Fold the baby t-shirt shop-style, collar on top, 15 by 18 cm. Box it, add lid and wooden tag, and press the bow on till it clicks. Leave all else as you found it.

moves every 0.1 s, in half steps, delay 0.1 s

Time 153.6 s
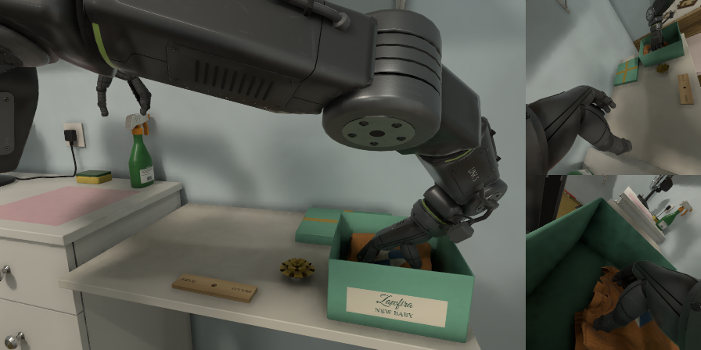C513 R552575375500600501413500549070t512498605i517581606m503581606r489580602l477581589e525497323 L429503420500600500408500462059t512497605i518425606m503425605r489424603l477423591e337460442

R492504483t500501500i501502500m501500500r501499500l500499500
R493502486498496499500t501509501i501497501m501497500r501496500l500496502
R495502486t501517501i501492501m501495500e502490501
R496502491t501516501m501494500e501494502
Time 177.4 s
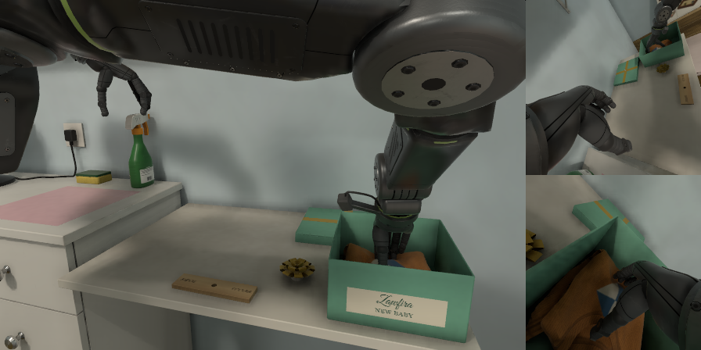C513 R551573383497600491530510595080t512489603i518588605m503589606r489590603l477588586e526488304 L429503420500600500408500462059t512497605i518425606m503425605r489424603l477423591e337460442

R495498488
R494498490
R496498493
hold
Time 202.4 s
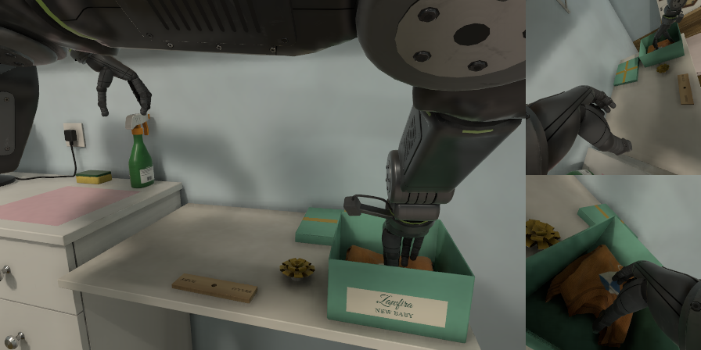C513 R551568371499600496530505595071t513498605i517581606m504582606r490580602l477580590e523484291 L429503420500600500408500462059t512497605i518425606m503425605r489424603l477423591e337460442

R495496497496500501500t500507499i500495500m500496500r500495500l500497501
R495496495496500501500t500502500m500495500r500495500l500497501
R497496497496500501500t500504500i500496500r500495500l500494501
R497496497495500503500t500504500i500496500m500495500r500496500
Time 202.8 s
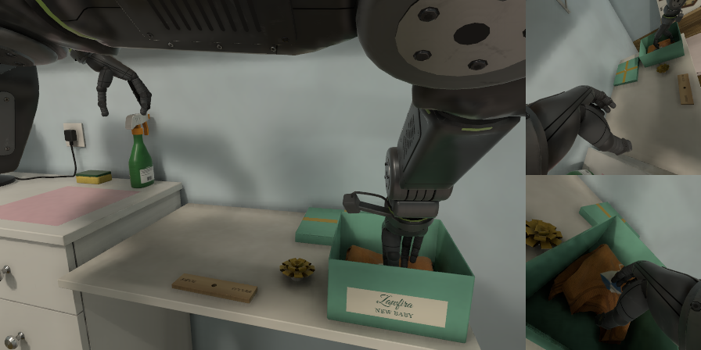C513 R550568370498600493530508595059t513504605i517576605m504576606r490573602l477575591e523484291 L429503420500600500408500462059t512497605i518425606m503425605r489424603l477423591e337460442

R497494497493500502500t500506500i500496500m500495500r500495500l500495500
R495494497t500503500i500496500m500495500r500496500l500497500
R495494497496500501500t500503500i500496500m500495500r500495500l500496500
R495496497496500501500t500503500i500496500m500495500r500496500l500497500
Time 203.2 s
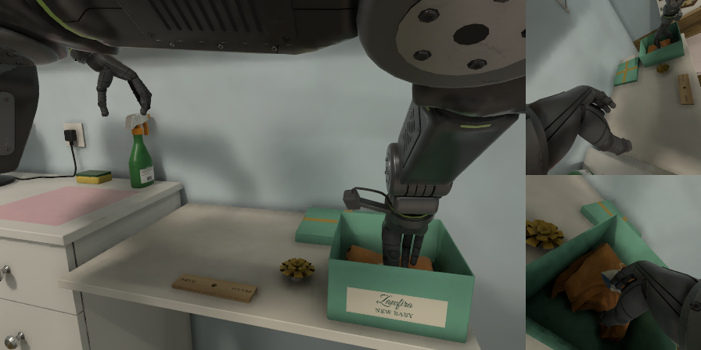C513 R550567370497599490530511595049t513509605i517571605m504571606r490568602l477569592e523483292 L429503420500600500408500462059t512497605i518425606m503425605r489424603l477423591e337460442

R495496497496500501500t500503500i500495500m500495500l500497500
Rt500504500i500495500m500496500
Rt500501500i500499500m500499500
R498502499t500507499i500497499m500497499
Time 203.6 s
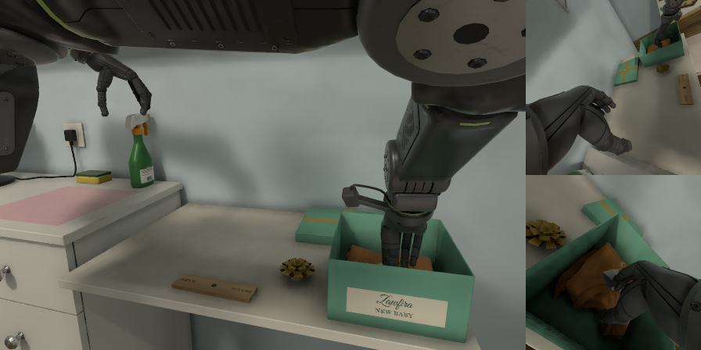C513 R549567369496599487530513595041t513512605i517566605m504565606r490565602l477566592e523483292 L429503420500600500408500462059t512497605i518425606m503425605r489424603l477423591e337460442

R498506499t500502500i501498500m500499500
R499512498t500505499i500496499m500498499
R497516497t500499500i500500501m499500500
R497518497i500501500
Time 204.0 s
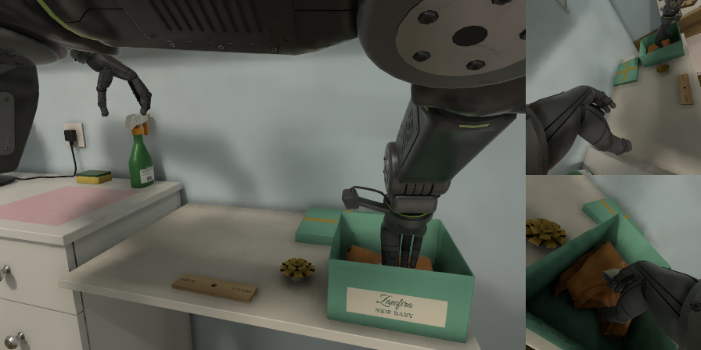C513 R549568369496599487530513595034t513516604i518563605m504563605r490565602l477566592e523484292 L429503420500600500408500462059t512497605i518425606m503425605r489424603l477423591e337460442

R497520497m500501500
R496518499
R496518499
R499516498
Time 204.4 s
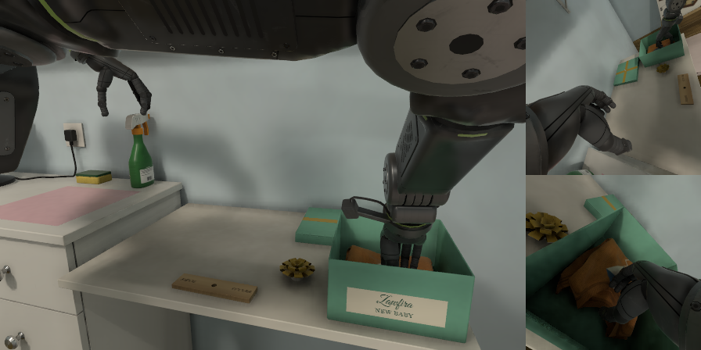C513 R549572369496599487530513595035t513516604i518564605m503564605r490565602l477566592e524485294 L429503420500600500408500462059t512497605i518425606m503425605r489424603l477423591e337460442

R499512498
R498508501
R499502504
R500500508
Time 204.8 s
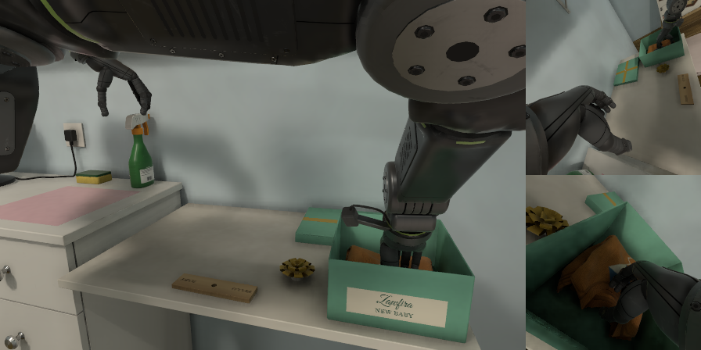C513 R549574369496599487530513595035t513515604i518564605m504564605r490564602l477566592e524485295 L429503420500600500408500462059t512497605i518425606m503425605r489424603l477423591e337460442

R501500511
R501500511m500500501
R501500511502500499500
R502500509i500500501m500501501
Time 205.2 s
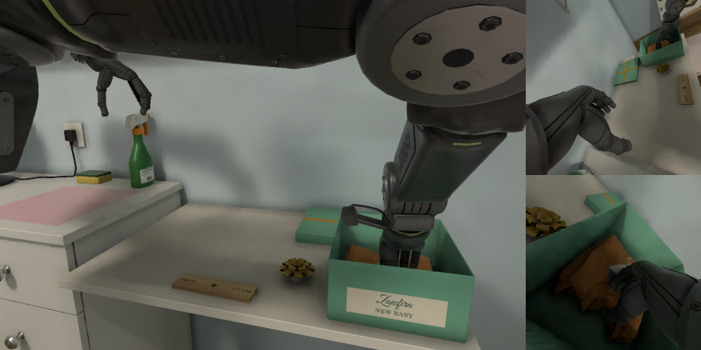C513 R550574371496599487530513595035t513515604i518563605m504563605r490564602l477566592e524486296 L429503420500600500408500462059t512497605i518425606m503425605r489424603l477423591e337460442

R500500508r499500500
hold
Ri500501500
hold
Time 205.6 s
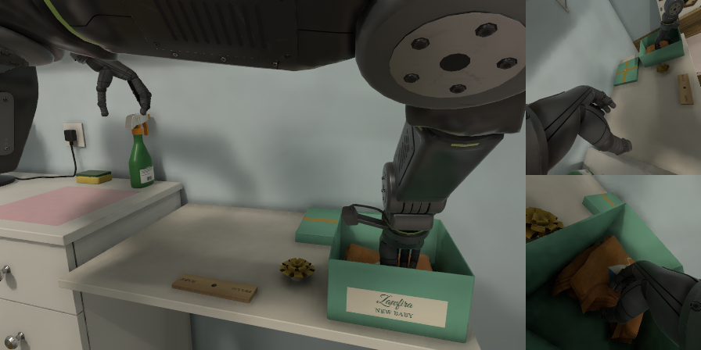C513 R550574372497599488530512595034t513515604i518562606m504563605r489564602l477566592e524486297 L429503420500600500408500462059t512497605i518425606m503425605r489424603l477423591e337460442

Ri500502500m499502500
hold
Ri500502500m500503500
hold
Ri500502500
Rr501500500
R498500499502500499500i501502500
R499500498507500498500i501501500r500499500
Rt500501500i500499500m500501500r500495500l500495500
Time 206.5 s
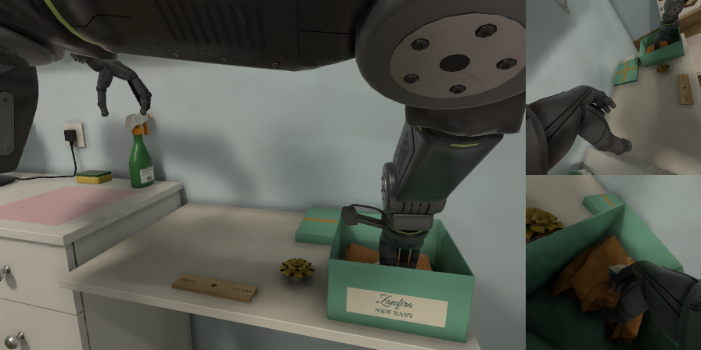C513 R550574372497599489530511595036t513515604i518564605m503564605r490564602l477566592e524486296 L429503420500600500408500462059t512497605i518425606m503425605r489424603l477423591e337460442

R498500499t501508499i500495500m500498500r500494500l500494500
Rt501515497i499492498m500496499
Rt501518496i500490498m500495499
R498500499t501514496i500492498m500495499r500497500l500497500
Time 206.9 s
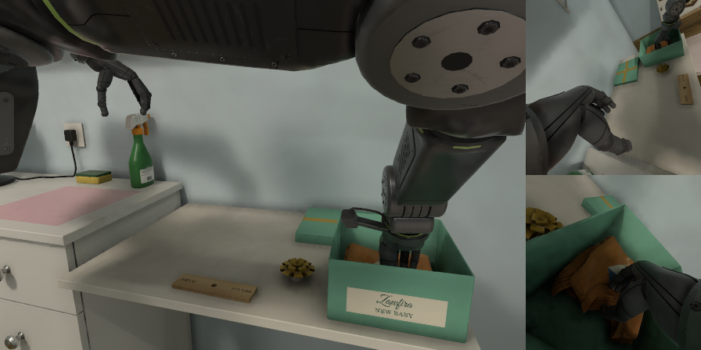C513 R550575372498600492530509595022t513525603i517558604m503561604r490558602l477560592e524486296 L429503420500600500408500462059t512497605i518425606m503425605r489424603l477423591e337460442

Rt501509498i500494500m500496500r500497500l500497500
R498498499t500505499i500495500m500496500r500496500l500496500
R499498502t500504499m500496500r500496500l500496500
Rt500504499i500495499m500496500r500496500l500496500
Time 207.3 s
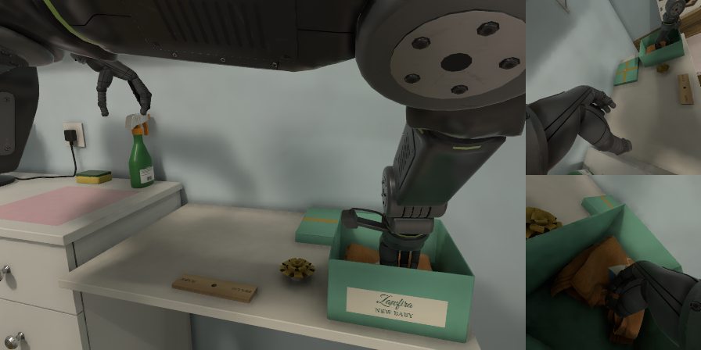C513 R550575372497600491530509595005t514536600i518551604m503556604r490555602l477556592e524486296 L429503420500600500408500462059t512497605i518425606m503425605r489424603l477423591e337460442

R499496502t500505499m500496500r500496500l500496500
R498496501i500495499m500497500l500497500
R498496501t500506498m500497499r500497500l500497500
R498496501i499494498m500497499r500497500l500497500
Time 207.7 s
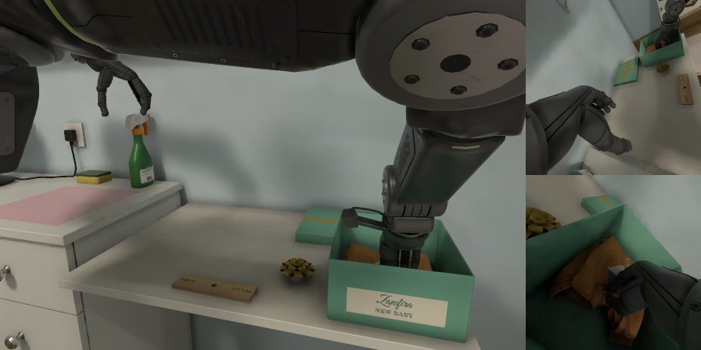C513 R550574373497600491530509595002t514537601i518550604m503552604r490551602l477552592e524486296 L429503420500600500408500462059t512497605i518425606m503425605r489424603l477423591e337460442

Rt500507498i499493498r500497500
Rm500497500
R498496501l500499500
Rt501508497i500492497m500496499r500498500l500498500
Ri500491497
R498498499r500498500
hold
Rt500509496l500499500
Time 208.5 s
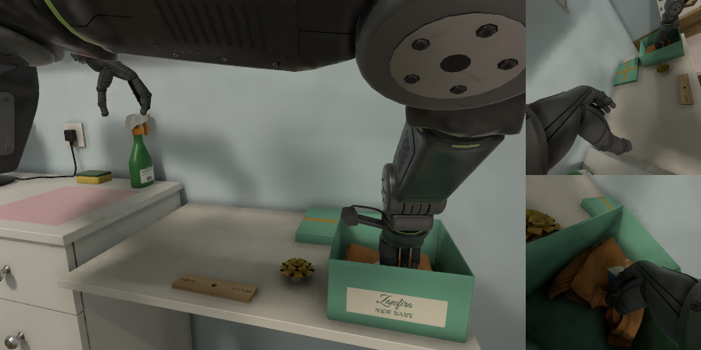C513 R550574373497600491530509595000t514537602i518549605m503550605r490546602l477547592e524486297 L429503420500600500408500462059t512497605i518425606m503425605r489424603l477423591e337460442

Rm500496499
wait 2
Ri499491497r500499500
hold
R498496499
R498492499502500499500t501510496
R498488499
R498484499504500499500i500491497l500499500
R498480499m501496499r500499500
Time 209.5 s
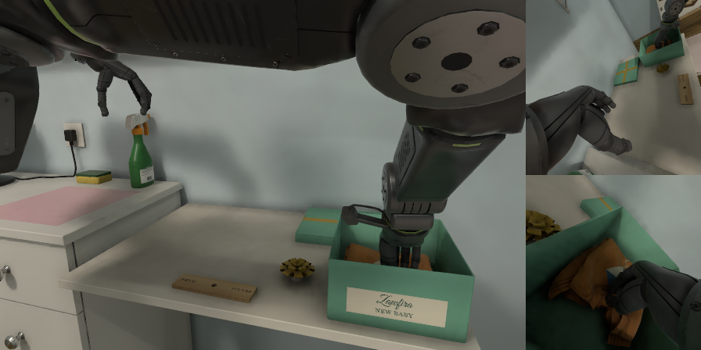C513 R550573373498600492530508595000t514537602i517549605m503550605r490545603l477547592e524486296 L429503420500600500408500462059t512497605i518425606m503425605r489424603l477423591e337460442

R498476499504500499500
R498474499504500499500i499490497
R498472501505500497500
R499472502507500498500t501511496m500495498
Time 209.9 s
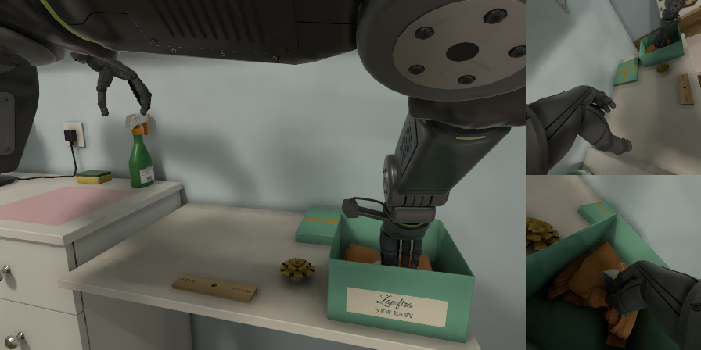C513 R550570373498600495530506595000t514537602i518549605m504550605r490545603l477546592e524485294 L429503420500600500408500462059t512497605i518425606m503425605r489424603l477423591e337460442

R499474502507500498500r500499500l500499500
R499476504507500498500t501512495i500490496
R499480504t501512495m500495498r500498500
R499484504504500499500l500499500
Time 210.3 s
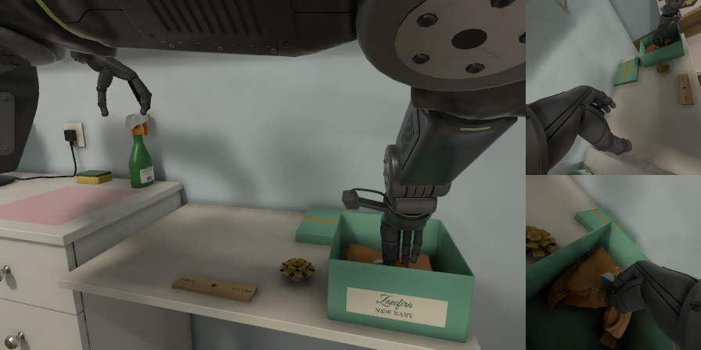C513 R551566374500600498530502595000t514536603i517548606m503549605r490544603l477545592e523484292 L429503420500600500408500462059t512497605i518425606m503425605r489424603l477423591e337460442

hold
hold
R498496499
hold
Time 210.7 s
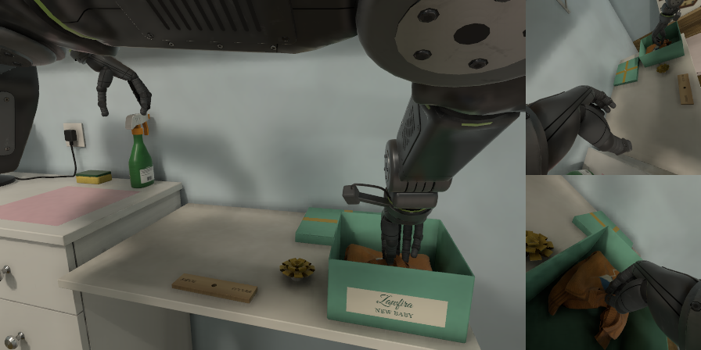C513 R551564374500600500530500595000t514536603i518548605m503549605r490543603l477544592e523483291 L429503420500600500408500462059t512497605i518425606m503425605r489424603l477423591e337460442

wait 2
R496498499498500499500
R497498497496500501500
R495498497493500502500
R495500495491500504500
